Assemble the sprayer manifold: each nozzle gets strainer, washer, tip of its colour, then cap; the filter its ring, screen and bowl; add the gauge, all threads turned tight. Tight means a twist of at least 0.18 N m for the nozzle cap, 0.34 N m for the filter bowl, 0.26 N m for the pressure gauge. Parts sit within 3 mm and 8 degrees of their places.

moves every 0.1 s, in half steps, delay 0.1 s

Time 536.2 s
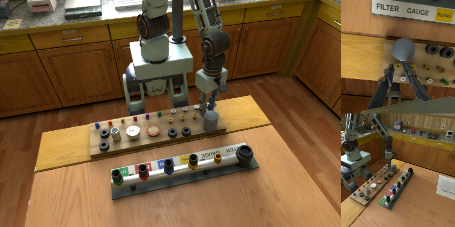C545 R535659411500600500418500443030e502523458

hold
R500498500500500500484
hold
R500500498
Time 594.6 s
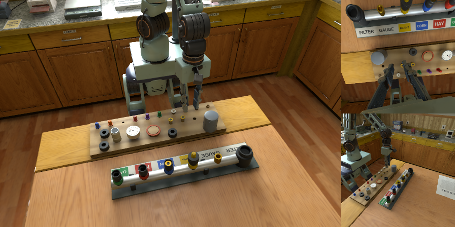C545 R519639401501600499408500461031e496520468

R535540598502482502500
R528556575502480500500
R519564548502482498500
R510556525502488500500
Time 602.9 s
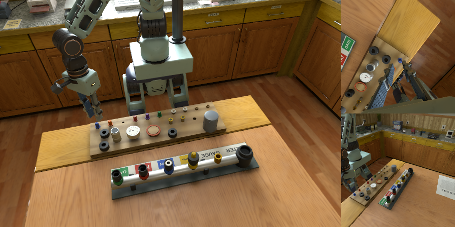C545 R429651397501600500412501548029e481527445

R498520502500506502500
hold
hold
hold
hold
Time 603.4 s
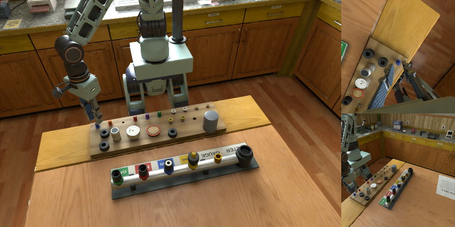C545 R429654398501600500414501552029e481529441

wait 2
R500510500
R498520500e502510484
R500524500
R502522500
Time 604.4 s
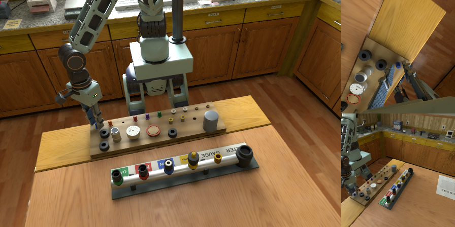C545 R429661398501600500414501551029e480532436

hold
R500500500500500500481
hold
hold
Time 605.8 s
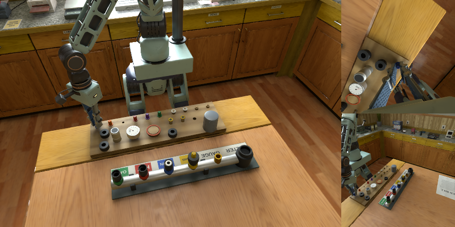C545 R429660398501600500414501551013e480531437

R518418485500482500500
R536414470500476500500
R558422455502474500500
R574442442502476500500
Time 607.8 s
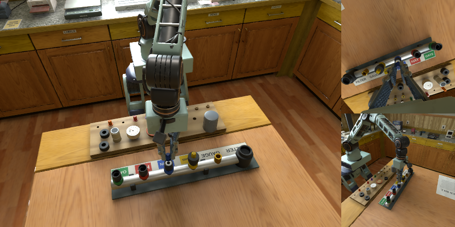C545 R499637345500600500401500489013e506542429

hold
R498500500
hold
hold
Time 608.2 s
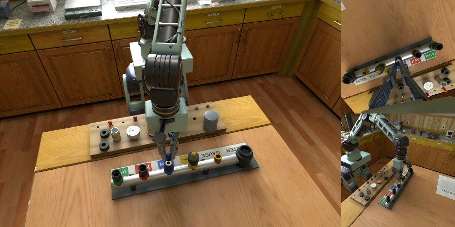C545 R499637345501600500401501489013e505542429

hold
R500512500
R500522500
R500522500
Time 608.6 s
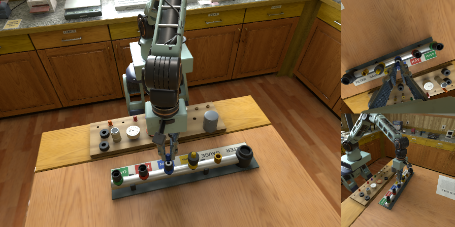C545 R499639345501600500401501489013e505542428

R500516500
R500512500
R500510500
R500506500
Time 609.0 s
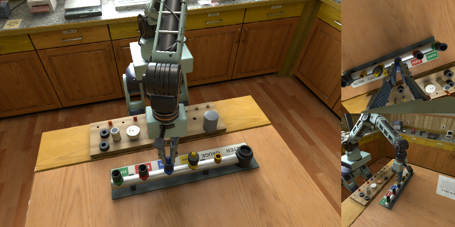C545 R499642345501600500401501489013e506543427

hold
hold
R500500500500500500513
hold
hold
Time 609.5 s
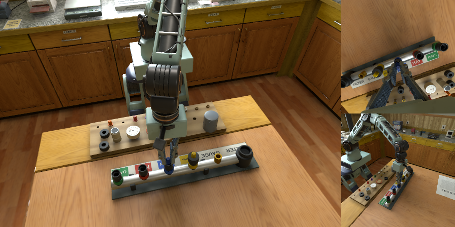C545 R499642345501600500401501489014e506543427

hold
hold
hold
R500482500
R501464504500494500519
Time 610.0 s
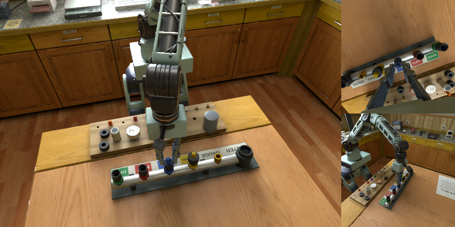C545 R499642345501600500401501489026e506543427

R503460518500470500500e497478523
R504470538500444500500
R505480570500432500500
R507488602500428500500
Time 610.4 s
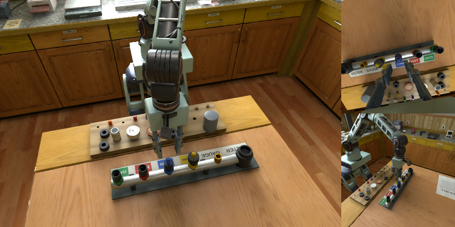C545 R499635349501600500406501467045e504538433

R510498618500426502500
R510510618502418502500
R507534602502408500500
R505558584502402500500
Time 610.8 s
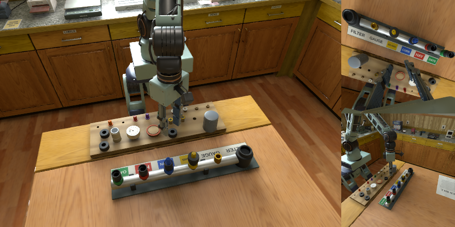C545 R501635374500600499440500420045e497525452

R505574558502408500500
R503578534502420500500
R502560514502446500500
R501540506500470500500
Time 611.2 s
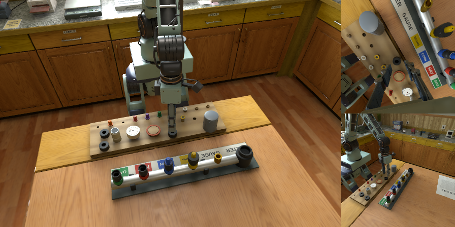C545 R502650387501600500505500400045e494524454

R500520502500484500500
hold
hold
hold
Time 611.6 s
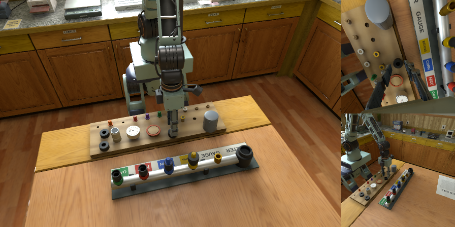C545 R502655388500600500520500402045e495525451

hold
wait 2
R500514500e511506492
R500528500
R500532500
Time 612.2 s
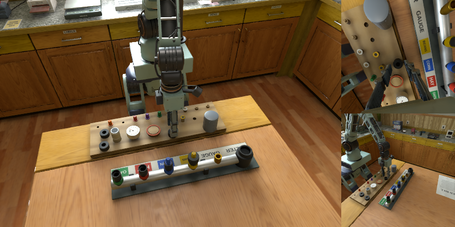C545 R502657388501600500519500402045e496525450

R500526500
R500514500
hold
hold
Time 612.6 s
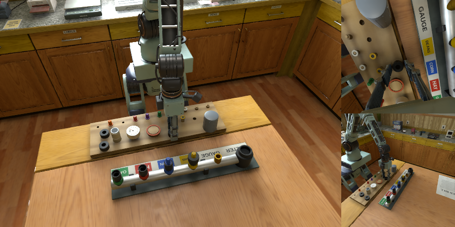C545 R502662388501600500519500402045e497527446

R500500500500500500484
hold
hold
hold
hold
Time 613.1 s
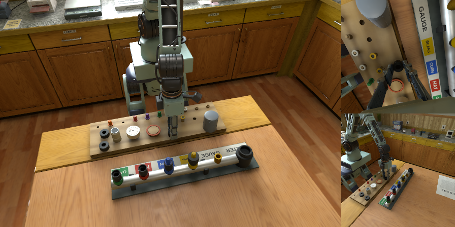C545 R502662388501600500519500402034e497527446

hold
R500500500500500500493
R500500500500500500504
hold
hold
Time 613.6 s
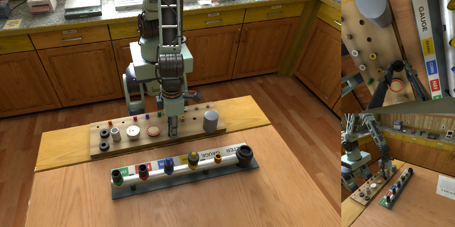C545 R502662388501600500519500402033e497527446

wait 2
R500482500500496500500
R500460498500492500500
R499434494500480500500
R498418488500468500500
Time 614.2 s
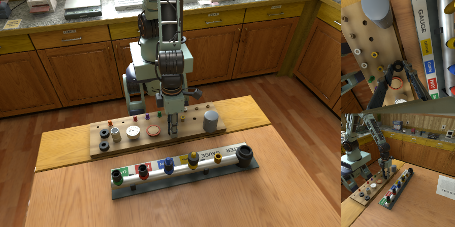C545 R502658388501600500522500403033e496526449

R497408470500454500500
R496408450500446500500
R495424424502440500500
R492452406502440500500
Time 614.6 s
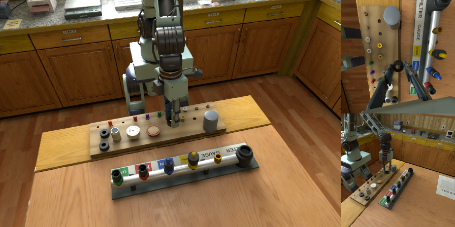C545 R501638381501600499553499415033e491523456

R491480390500450500500
R491498388498462500500
R493508400498466500500e506548422
R493510416498466500500e504546435
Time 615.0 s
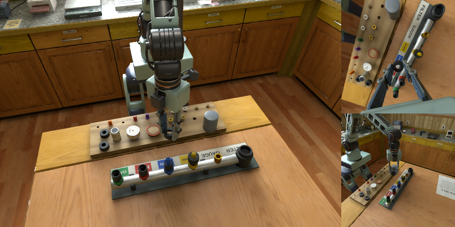C545 R499631359500600501581500441033e492530440

R496512444498470498500e499534456
R497514468498474498500e496518474
R500508488498484500500e497506490
hold
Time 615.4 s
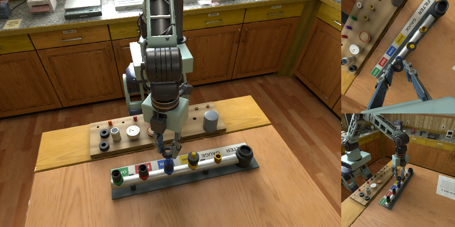C545 R499633346501600501592500462033e492538429

R500502500
hold
hold
hold
hold
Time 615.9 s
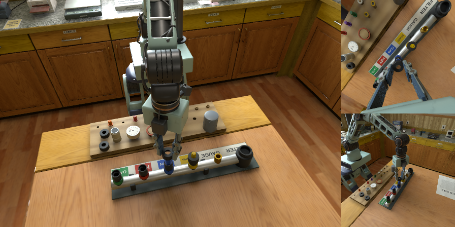C545 R499634345500600500593500464033e492538428

R500512500
R500524500
R500532500
R500534502
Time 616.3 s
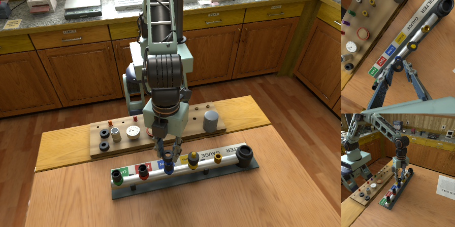C545 R499637345500600500593500464033e492539428

R500530500
R500524500
R500520500
R500516500
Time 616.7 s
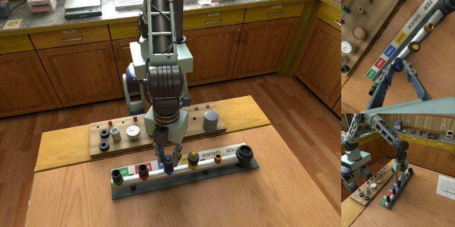C545 R499643345500600500593500464033e492541426

R500510500
hold
hold
R500502500500530500500
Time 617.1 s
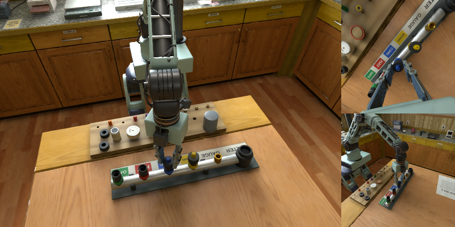C545 R499645345500600500593500464033e492541425

R500502500500564500500
R500502500500590500500
R500502500500606500500e531504503
R500502500500612500500
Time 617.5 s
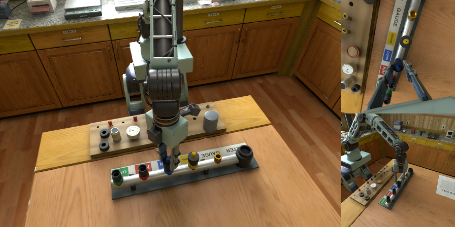C545 R499645345501600500562500422033e494541426

R500502500500614500500
R500502500500616502500
R500502500500614502500
R500502500500614502500e533510501
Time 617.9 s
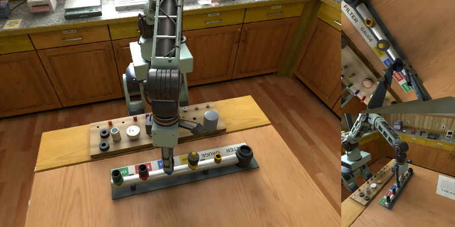C545 R499645345501600500480500402033e501543426

R500502500500614500500
R500502500500612500500
R500502500500614500500e534514499
R500502500500614502500
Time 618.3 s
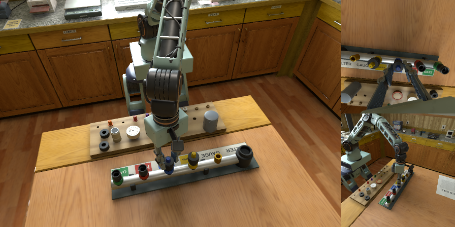C545 R499645345501600500412501452033e507544427

R500502500500614502500
R500500500500614500500
R500500500500614500500
R500500500500616500500e534522499
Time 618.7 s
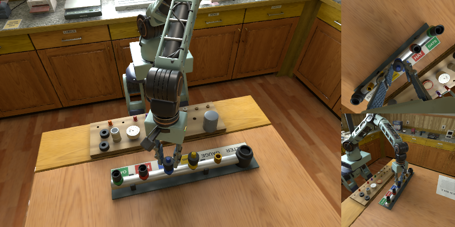C545 R499645345501600500407501537033e514547427

R500500500500614500500
R500500500500614502500
R500500500500612502500
R500500500500614502500
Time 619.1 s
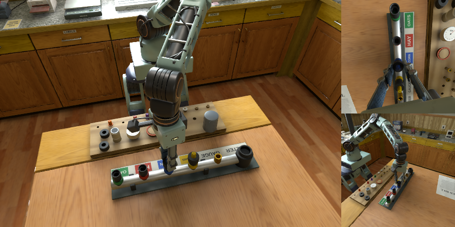C545 R499645345501600500468500595033e521552427

R500500500500614502500e530528495
R500500500500616502500
R500500500500614502500
R500500500500614500500e523528494
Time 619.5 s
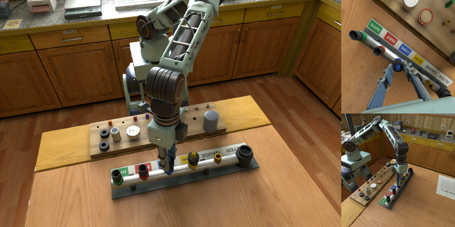C545 R499646345500600500552500586033e527557426

R500500500500614500500
R500500500500606502500
R500500500500596502500
R500500500500576500500e514520498
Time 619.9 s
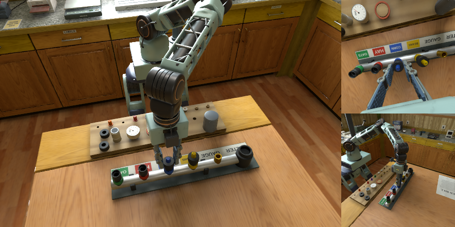C545 R499646345501600501598499520033e531563425

R500500500498552500510
R500500500498526500500
R500502500500508500500
hold
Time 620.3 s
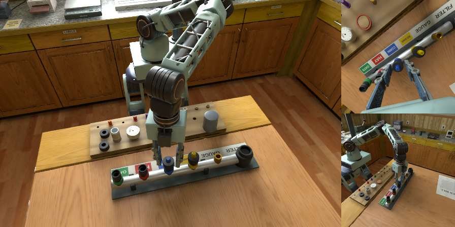C545 R499646345501600500599499487043e533565425

R500500500500494500500
R500500500500470500500
R500500500500440500500
R500500500500414500500e488484502
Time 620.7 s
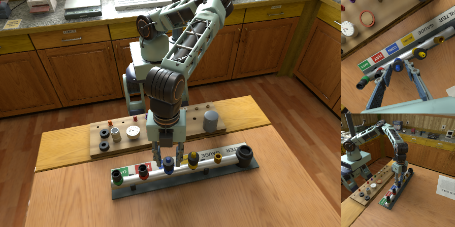C545 R499646345501600500600499503043e533565425

R500500502500396500500
R500500500500392500500
R498498500500390500500
R500498500500388500500e480478501
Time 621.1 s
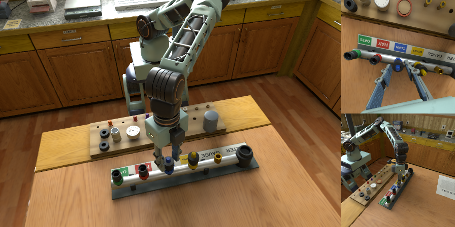C545 R499646345501600500569500572043e529560426

R500500500500388500500
R500500500500390500500
R500498500500388500500
R500498500500390500500e476482500
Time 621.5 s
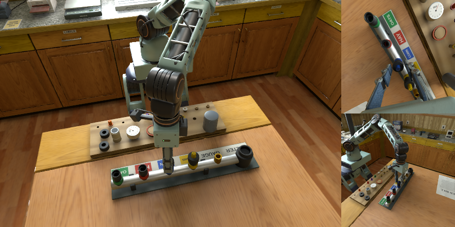C545 R499646345500600500491500600043e524554426

R500500500500388500500
R500502500502388500500
R500500500500388500500
R500500500500390500500e476484500
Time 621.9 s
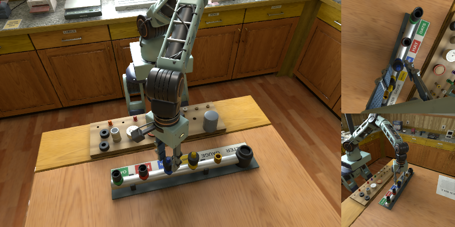C545 R499646345500600500419500559043e518550427

R500498500500390498500
R500500500502388498500
R498500500500388500500
R500500500500390500500e478490499
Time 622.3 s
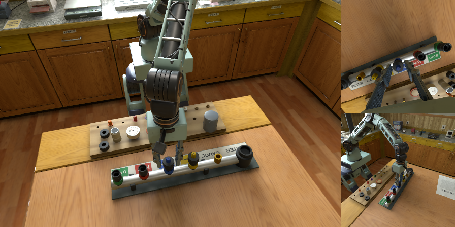C545 R499645345501600500402501478044e511546426

R500498500500390500500
R500500500500390500500
R500500500500390500500
R500500500500394500500
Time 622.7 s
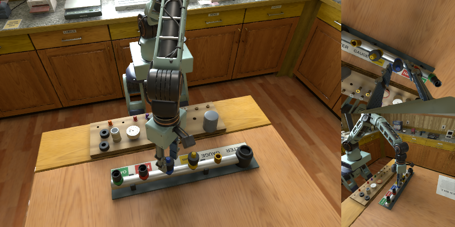C545 R499645345500600500451500413043e505544426

R500500500500406500500e480494499
R500500500500430500500
R500500500500452500485
R500500500500476498500
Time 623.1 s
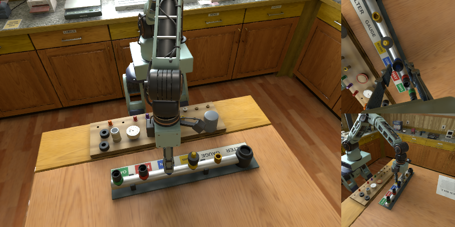C545 R499645345500600500512500401043e500542426

hold
R500500500500500500500
hold
hold
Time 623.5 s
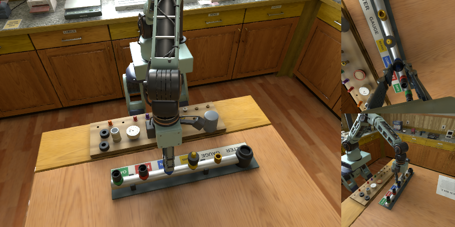C545 R499645345500600500519500402033e499542426

R500500500500500500494
hold
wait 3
R500500500500530500500
R500500500500564500500
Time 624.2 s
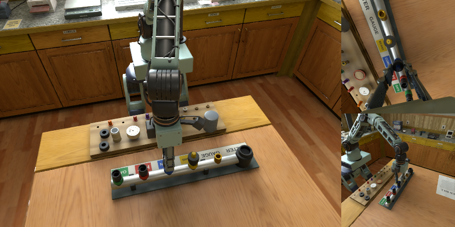C545 R499645345500600500519500402033e499542426

R500500500500588500500
R500500500500602500500e533510501
R500500500500610500500
R502500500500612502500
